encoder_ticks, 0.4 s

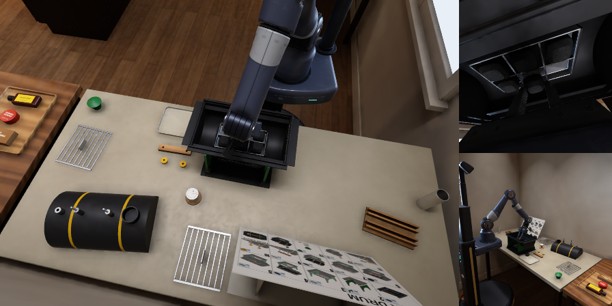R joints 27 45 94 -9 73 -11, 332 -173 896, -52 10 -85, -18 -98 0, 37. Torso joints 521. Base. Camera 818 -218 1630, -47 0 -88, -3 100 1
2352,2555,3115,1949,2879,1920,37,521,0,0,2048

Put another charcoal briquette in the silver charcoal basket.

2353,2576,3117,1948,2855,1924,0,521,0,0,2048
